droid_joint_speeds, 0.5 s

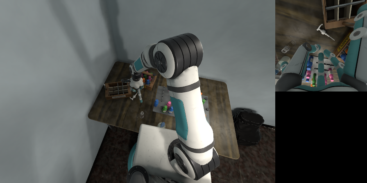R joints -36 37 107 0 35 79, 478 307 159, 1 0 -100, 74 -67 0, 15, tips 0 -16 147, 113 -37 129, 9 12 147, -9 12 147, -113 -36 129. Torso joints 742. Base. Camera 9 203 923, 51 10 -86, 20 -98 0

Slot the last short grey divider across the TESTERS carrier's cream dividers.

[0.37, -0.25, 0.53, 0.00, -0.27, -0.91, 0.91, 0.000, 0.000, 0.000, 0.000, 0.000, 0.000, 0.000, 0.000, 0.000, 0.000, 0.000, 0.000, 0.000, 0.000, 0.000, 0.000, 0.000, 0.000, 0.000]
